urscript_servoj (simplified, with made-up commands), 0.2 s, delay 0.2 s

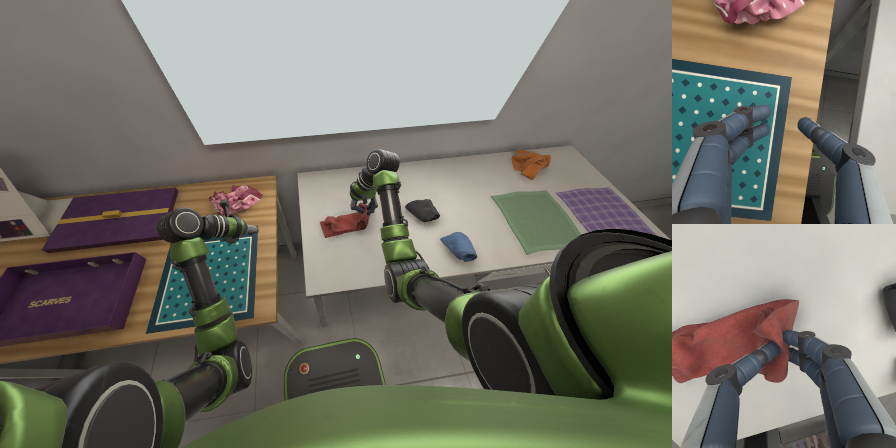R joints 3 23 89 31 -109 102, 598 -224 872, -1 -19 -98, -8 -98 19, 2, tips 0 -12 145, 12 6 147, -12 7 148. L joints 10 5 120 45 -105 92, 538 215 932, 39 1 -92, 1 -100 0, 30, tips 0 24 145, 12 -23 146, -12 -23 147. Torso joints 597. Base. Head -11 57. Camera 103 -13 1589, 53 -10 -84, -19 -98 0
right: servoj([0.0564, 0.4077, 1.5579, 0.5344, -1.8991, 1.7879])
right: rq_move(251)
right: set_thumb([0.000, -0.012, 0.145])
right: set_index([0.012, 0.006, 0.147])
right: set_middle([-0.012, 0.007, 0.148])
left: servoj([0.1716, 0.0955, 2.1014, 0.7820, -1.8306, 1.6142])
left: rq_move(195)
left: set_thumb([0.000, 0.024, 0.145])
left: set_index([0.012, -0.023, 0.146])
left: set_middle([-0.012, -0.023, 0.147])
set_torso([0.597])
set_base([0.000, 0.000, 0.0000])
set_head([-0.1883, 0.9955])

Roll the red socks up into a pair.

right: servoj([-0.1168, 0.4022, 1.5311, 0.2494, -1.9013, 1.7424])
right: rq_move(255)
right: set_thumb([0.000, 0.014, 0.131])
right: set_index([0.012, -0.015, 0.137])
right: set_middle([-0.012, -0.016, 0.136])
left: set_index([0.012, -0.023, 0.147])
set_base([0.000, 0.000, 0.0002])
